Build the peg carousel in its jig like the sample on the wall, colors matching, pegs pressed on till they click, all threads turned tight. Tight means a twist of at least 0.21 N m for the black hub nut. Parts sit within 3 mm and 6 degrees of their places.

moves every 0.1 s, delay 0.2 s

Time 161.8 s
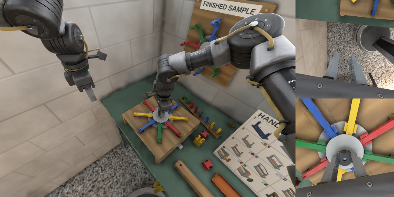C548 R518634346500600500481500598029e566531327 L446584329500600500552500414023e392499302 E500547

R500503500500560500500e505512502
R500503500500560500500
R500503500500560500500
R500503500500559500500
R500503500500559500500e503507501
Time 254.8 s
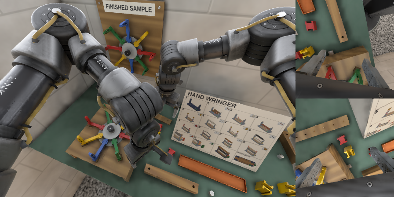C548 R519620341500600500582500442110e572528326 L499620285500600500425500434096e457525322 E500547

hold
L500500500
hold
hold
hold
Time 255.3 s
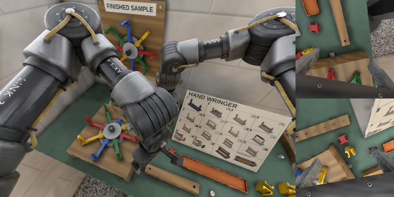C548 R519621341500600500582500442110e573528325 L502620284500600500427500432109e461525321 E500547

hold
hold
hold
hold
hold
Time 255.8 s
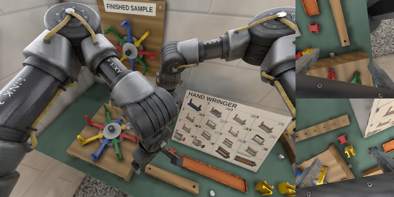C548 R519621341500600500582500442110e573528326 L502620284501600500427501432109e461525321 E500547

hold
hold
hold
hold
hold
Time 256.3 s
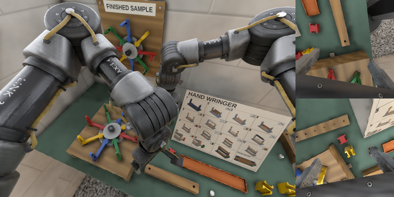C548 R519620341500600500582500442110e573528326 L502620284501600500427501432109e461525321 E500547

hold
hold
hold
hold
hold
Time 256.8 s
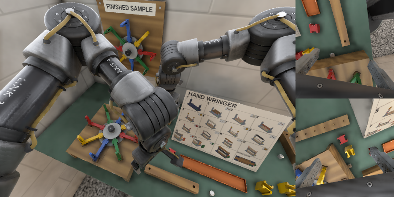C548 R519620341500600500582500442110e573528326 L502620284500600500427500432109e461525321 E500547

done
